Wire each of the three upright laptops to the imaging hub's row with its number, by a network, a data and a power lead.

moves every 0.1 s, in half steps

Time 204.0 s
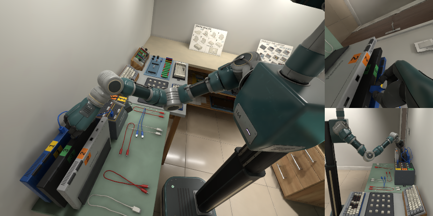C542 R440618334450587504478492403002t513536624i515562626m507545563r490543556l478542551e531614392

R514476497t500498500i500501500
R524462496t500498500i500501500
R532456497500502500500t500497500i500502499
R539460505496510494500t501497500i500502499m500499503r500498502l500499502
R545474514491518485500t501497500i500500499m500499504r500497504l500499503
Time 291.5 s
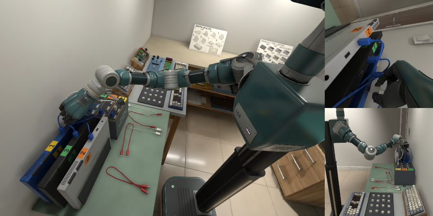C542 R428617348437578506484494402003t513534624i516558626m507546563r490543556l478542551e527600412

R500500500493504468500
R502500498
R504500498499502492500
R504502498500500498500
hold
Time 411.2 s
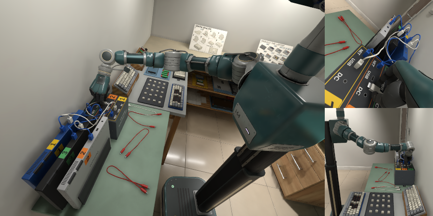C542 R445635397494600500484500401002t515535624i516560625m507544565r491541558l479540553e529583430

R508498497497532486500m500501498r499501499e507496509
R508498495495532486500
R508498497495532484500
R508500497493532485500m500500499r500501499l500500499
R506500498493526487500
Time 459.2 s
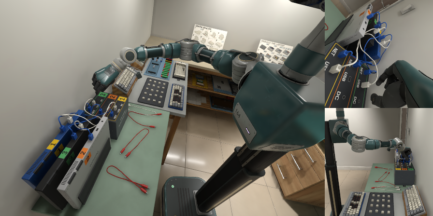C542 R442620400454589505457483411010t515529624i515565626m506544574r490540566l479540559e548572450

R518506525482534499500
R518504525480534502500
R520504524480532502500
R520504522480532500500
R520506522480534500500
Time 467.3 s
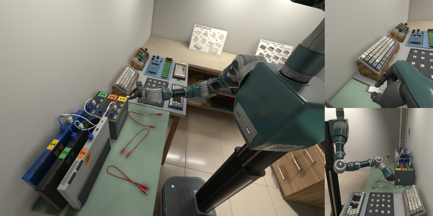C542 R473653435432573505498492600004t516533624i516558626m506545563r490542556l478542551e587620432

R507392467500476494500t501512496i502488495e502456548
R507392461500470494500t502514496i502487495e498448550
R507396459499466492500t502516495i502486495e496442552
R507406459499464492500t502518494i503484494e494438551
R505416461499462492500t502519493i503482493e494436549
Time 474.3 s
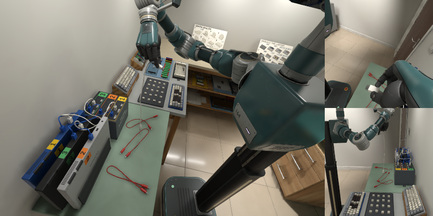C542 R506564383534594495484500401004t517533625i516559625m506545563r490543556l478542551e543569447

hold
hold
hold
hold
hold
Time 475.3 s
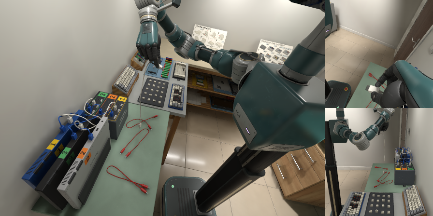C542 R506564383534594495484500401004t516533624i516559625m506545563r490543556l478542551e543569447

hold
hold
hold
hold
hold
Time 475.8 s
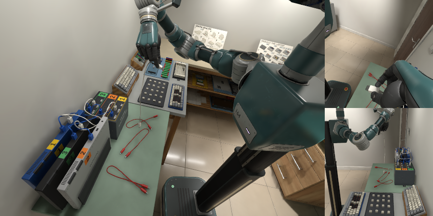C542 R506564383534594495484500401004t516533624i516559625m506545563r490543556l478542551e543569447

hold
hold
Rt501509498
hold
hold
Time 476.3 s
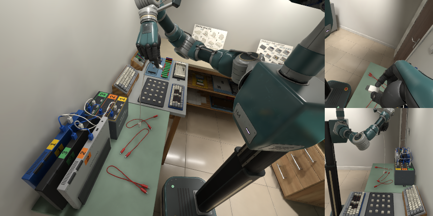C542 R506564383534594495484500401004t517533625i516559625m506545563r490543556l478542551e543569447

hold
hold
R509518485500498504500
R518538472499498508500
R529558462497496512500
R537570459495496516500
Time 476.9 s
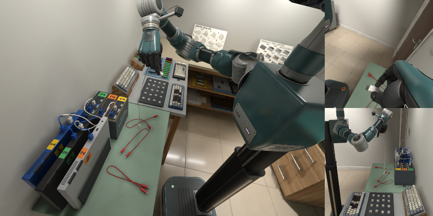C542 R508572379529595495486499401004t517533625i516559625m506545563r490543556l478542551e546572448

R538582455494496523500
R530590455494494529500t502511496i502490497
R511586461495494535500t502513496i502488497
R488578471495496539500t501515495i502486495
R467564485497498538500t501516495i503483494
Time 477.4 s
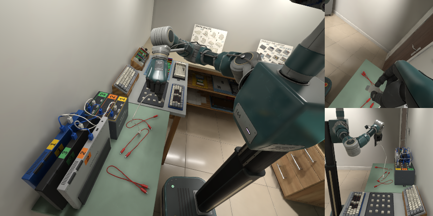C542 R511594369503600491492492401003t517534624i516559626m506545563r490543556l478542551e559578453

R454554496499500538500t501517494i503482493
R444544505501500540500t501518493i503482492e525502508
R441536509501500540500
R437530515503502540500i503482493
R435526517503504540500
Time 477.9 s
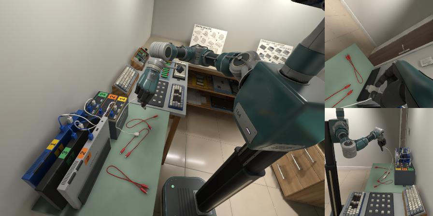C542 R495605371469595492495490401003t517534624i516558625m506545563r490543556l478542551e564581454

R434524521505504540500
R434522523505504538500
R436522523505506538500
R438522523505506540500
R440522525507504540500
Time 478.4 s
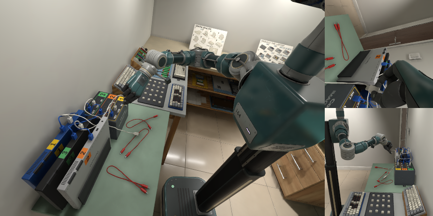C542 R475611378438579498493493400003t518535624i516559625m506545563r490543556l478542551e567584454

R442522527507504540500
R444524527507506538500t501515495i503484494
R444524527509506537500t500517494i503482493
R446524526509504537500i503481493
R450526526509504535500t500516495i503483494
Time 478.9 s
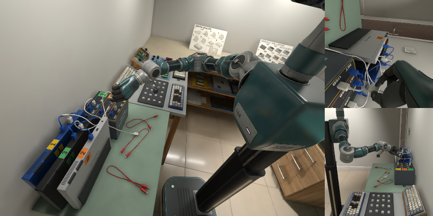C542 R459617386416553506491497400003t517535624i516559625m506545563r490543556l478542551e568590451

R456526522506504530500t501514496i503485495
R461524517506504522500t500512496i502487495
R477514510503502512500t500508498i501491497
hold
R502498498500500502500
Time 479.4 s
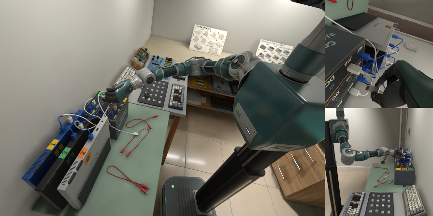C542 R450621390408539510489500401004t517533625i516559625m506545563r490543556l478542551e567594449

R504498496
hold
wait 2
R502508498499500486500
R500518500500498472500
R498520500499498466500
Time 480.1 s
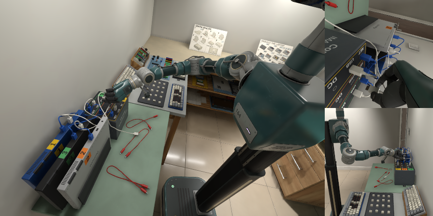C542 R450623390412547509490500401004t517533625i516558625m506545563r490543556l478542551e565593449

R498518498499498468500
R502516496498498472500
R502514498498498478500
R502512498499500486500
R502512498
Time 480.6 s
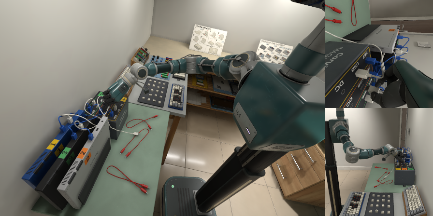C542 R450629390425565507491501400004t517533625i516558625m506545563r490543556l478542551e559592447

R502508498t499510497
R504506498
hold
R502500498
hold
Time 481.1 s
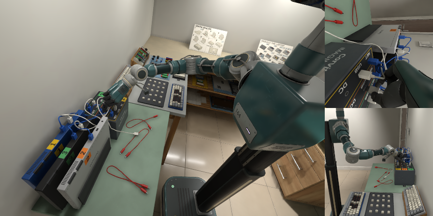C542 R450630390425566507491501400004t515533625i516559625m506545563r490543556l478542551e559593447

hold
R504500498498504498500
R504502498496508496500
R504502498496508496500
R502502498
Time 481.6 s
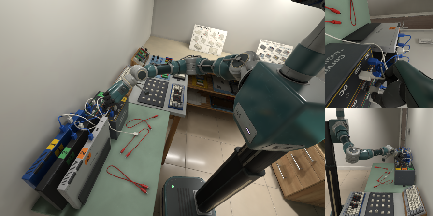C542 R450631391427567509487499401004t515533625i516559625m506545563r490543556l478542551e559593447

R502504496
R502506498
R502506498
R502506498
Rt501510497i502490497
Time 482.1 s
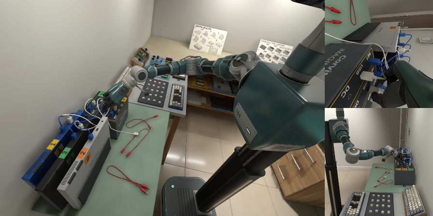C542 R450632391427567509487498401004t515533624i516559625m506545563r490543556l478542551e559593446

Rt501512496i502488496
Rt501514495i502486495
Rt502516495i503484494
R502502498500500498500
R502500498499500488500t502514496i502486495
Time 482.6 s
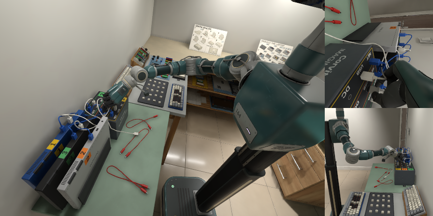C542 R450632391427568509487498401003t514534624i517559626m506545563r490543556l478542551e559594446

R500498498498500476500t502511497i501488496
R496498498497502468500t502510497i501489496
R496498500497502464500t502509497i502490497
R496498500497502462500t501508498i501491498
R496498498497502462500i501492498r500500501
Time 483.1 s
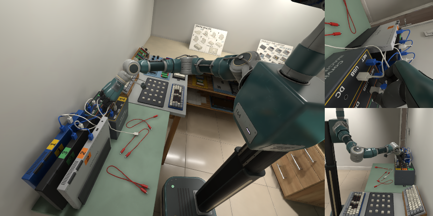C542 R449632391448585507485499401003t514534624i516559626m506545563r490543556l478542551e550592443

R496496498495502464500t501506499i501493498m500499501l500500501
R496496500495502466500t501505499i501494498m500499502r500499502l501499502
R500498498498500478500m500499503r500499502l501499502
Rm500500503r500499502l501499502
Rm500500503r500500502
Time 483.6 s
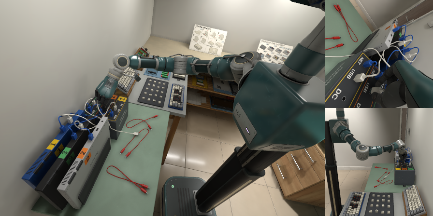C542 R449632390469595504485500401003t514533625i516559626m506544566r490542559l479541553e542591438

hold
hold
hold
R502500498500504500500t502509497i502490497
R502500498500506500500t502511497i502488496m500500498r500500498l500500499
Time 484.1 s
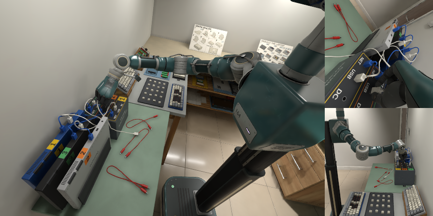C542 R449632391469595505484500401003t514534624i516559626m506544568r490542560l479541554e542591438

R502500498500508500500t502511497m500500497r500501497l500501498
R502500498500508500500t502511497
Rm500501497r500501498l500501498
hold
hold
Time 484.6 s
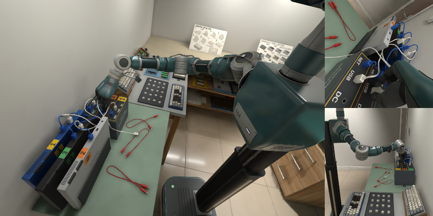C542 R449632391469595506479500402003t514534624i516559626m507545563r490543556l478542551e543591438

R504502500500502500500t502515495i502485494
R504504500500504500500t503516495i503484494
R502510500498504500500t503518494i503482493
R500514502496504500500t504521492i504479491
R500520504t504524491i504476490
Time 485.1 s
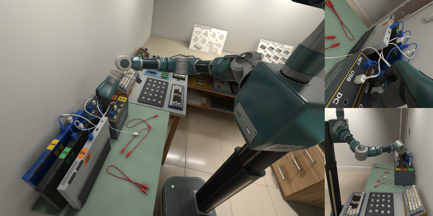C542 R449633391469595505476497403002t514535624i518558626m507545563r490543556l478542551e544591439

R500522506496502500500t504527489i504473488
R501526508494500500500t505530487i504470485
R501524508t505532485i505467482
R500520506502502498500
R500518502510508497500
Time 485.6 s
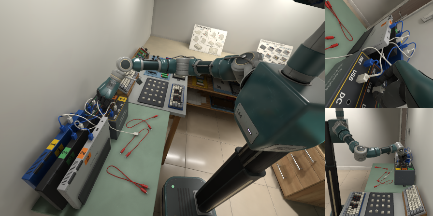C542 R449635391468595503475494403001t513536623i516559626m507545563r490543556l478542551e545593439

R500510498510504497500
R500504498504496498500
R500504498
R502504500502498500500
R502504500
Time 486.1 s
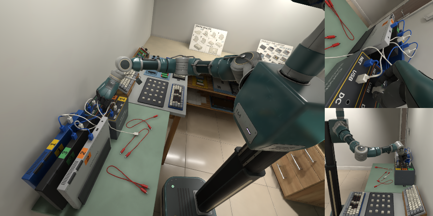C542 R449634391469595505475497403001t513536624i516559626m507545563r490543556l478542551e544592439

hold
Ri506467483
R502502500t505524490i505475488m500500502r500499502l500499501
R504498498t503508497i501491496m500499503r500497504l501499502
R502492498502496506500t502496500i500503499m500499509r500498508l501498507
R502486498505492510500t502495501i499504500m500499506r500499507
R502480498505492512500t502495501r500500505
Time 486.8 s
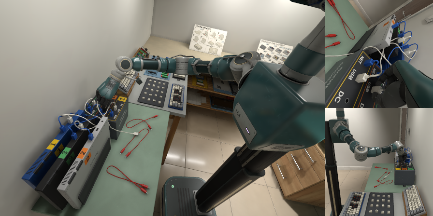C542 R449633391466594506478498402006t515533624i515562625m507544570r490540564l479540557e545592439

R502480496505492512500i500502500m500500502l500500502
R502482498505492514500t500499500i500501500r500500501
R500484498505492512500i500499500m500500502
R502490498503494508500t500501500i500499500m499500502
R502494496
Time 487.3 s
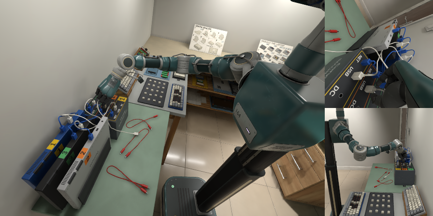C542 R449629391456590507485500401008t515530624i515563625m506544573r490540566l479540559e546591441

hold
Rm500500501
Rt500498500i500502500
hold
R504496498
R508488497
R514476497
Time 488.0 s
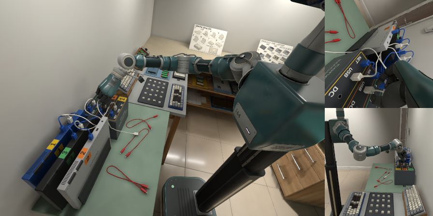C542 R449628391456590507485500401011t515529625i516565625m506544574r490540566l479540559e547590441

R520462496
R528454494
R545458488504496496500
R565474483505492490500
R576502476509488483500e516480519
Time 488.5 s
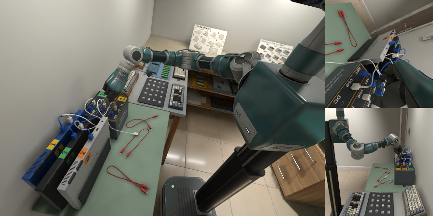C542 R461619388460591508489503401011t515529625i516565625m506544574r490540566l479540559e550586446

R580532471512484479500
R574552470514482477500
R566566469516482477500
R558574469516482479500
R554578472518482480500
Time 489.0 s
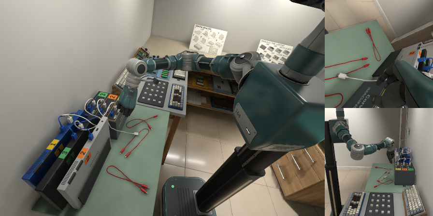C542 R478635381476596516507518402011t515529625i516565625m506544574r490540566l479540559e551587445

R550582474517484483500
R544584478515486483500
R539584483513488485500
R533578485511490489500
R523568492507494493500
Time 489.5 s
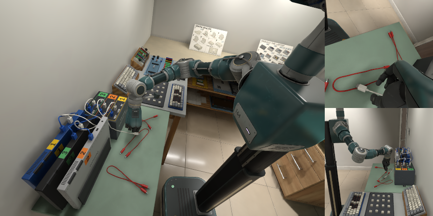C542 R489657377487596525521528406011t515529625i516565625m506544574r490540566l479540559e548595439

R516554497504498496500
R508530499
R504510498502500500500
hold
hold
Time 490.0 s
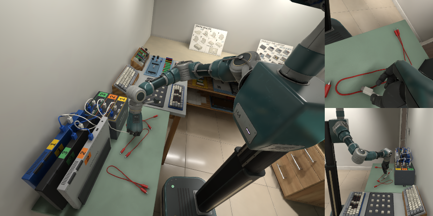C542 R490663377488596527521529407011t515529625i516565625m506544574r490540566l479540559e548598438

hold
hold
R500498500
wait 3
R500510502498500500500
R496520506496500500500
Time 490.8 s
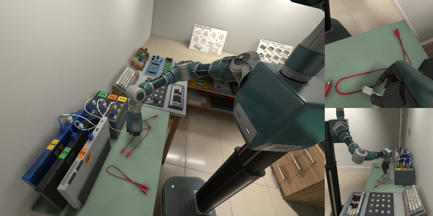C542 R489663377488596526521529407011t515529625i516565625m506544574r490540566l479540559e548598438

R497526508496500500500
R498524506
R500522502498500502500
R500520500
R502516500
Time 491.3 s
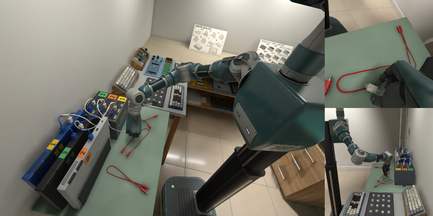C542 R488670379488596524521526406011t515529625i516565625m506544574r490540566l479540559e550600437

R502512498500500500500
R502506498
hold
hold
Rt500504500i500498500
Rt500506500i500496500
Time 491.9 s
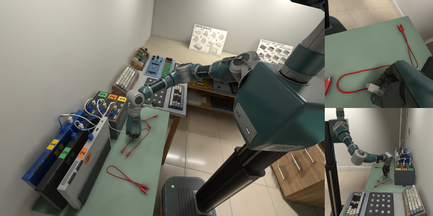C542 R488671379488596524521526406008t515531625i516564625m506544574r490540566l479540559e550601436

Rt500506500i500496500
Rt500505500i500495500
Rt500501500i500499500
Rt500505498i500495498m500500499
Rt501510497i501491497m500500497r500500497l500500498
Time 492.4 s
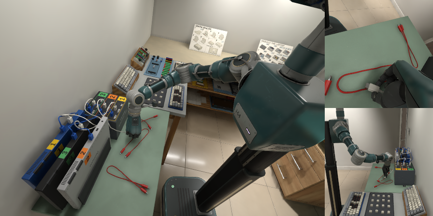C542 R488671379488596524521526406003t515534625i515561625m506544574r490540566l479540559e550601436

Rt501512496i502489496l501500497
Rm500500497r500500497
Rt501512496m500500497r500500497l501501498
Rm500500497r500500497l500500498
Rm500500497r500500497l500500498
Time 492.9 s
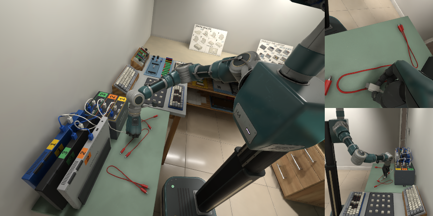C542 R488671379488596524521526406002t515535624i516560625m506544569r490540561l479540555e550601436

hold
R502496498t501513496i502487496m500500497r500501497l500501498
R502482496498500502500t502517494i503483494m500500497l500501498
R502462494496500506500t502518494m500500497l500501498
R499446490495500510500m500500497r499501498
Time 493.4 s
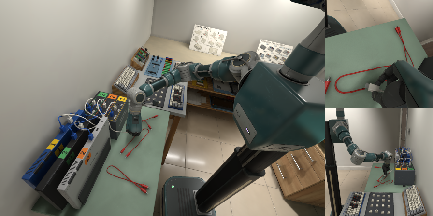C542 R488666378485596522520525405001t515536624i517560625m506544565r490541557l478541552e550600438

R497434484491500517500i501483493m500501498l500501499
R494418476488500523500r500501499
R492406471486500529500r500502499
R491400465485502533500
R491400459485504533500e514472523
